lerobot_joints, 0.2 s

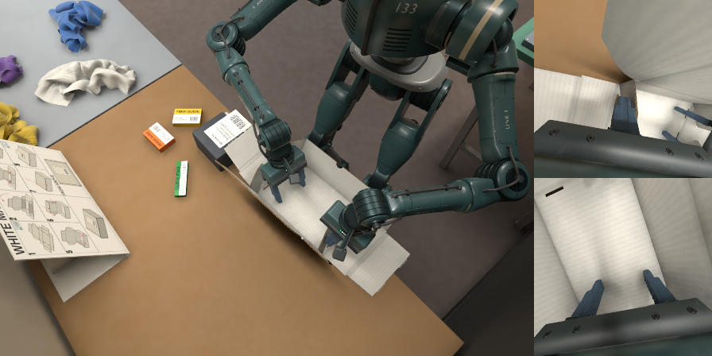R joints 73 17 -88 85 76 -71 -9, 478 21 17, 6 25 -97, 97 -23 0, 70. L joints 57 41 -55 89 70 -84 37, 540 198 65, 17 -25 -95, -5 -97 25, 0. Torso joints 362. Base. Camera 856 346 1001, -33 -35 -88, -65 76 -7
{"right_j1.pos": 72.7, "right_j2.pos": 17.1, "right_j3.pos": -88.3, "right_j4.pos": 85.0, "right_j5.pos": 76.2, "right_j6.pos": -70.6, "right_j7.pos": -9.0, "right_grip.pos": 63, "left_j1.pos": 57.0, "left_j2.pos": 40.8, "left_j3.pos": -54.6, "left_j4.pos": 89.3, "left_j5.pos": 70.2, "left_j6.pos": -84.3, "left_j7.pos": 37.3, "left_grip.pos": 0, "t1.pos": 362.0, "forward.pos": 0.0, "left.pos": 0.0, "turn_left.pos": 0.0}

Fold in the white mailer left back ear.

{"right_j1.pos": 72.0, "right_j2.pos": 17.1, "right_j3.pos": -89.0, "right_j4.pos": 84.4, "right_j5.pos": 75.4, "right_j6.pos": -70.0, "right_j7.pos": -9.2, "right_grip.pos": 63, "left_j1.pos": 58.1, "left_j2.pos": 35.6, "left_j3.pos": -56.8, "left_j4.pos": 87.2, "left_j5.pos": 67.3, "left_j6.pos": -85.0, "left_j7.pos": 39.6, "left_grip.pos": 0, "t1.pos": 361.3, "forward.pos": 0.1, "left.pos": 0.1, "turn_left.pos": 0.0}
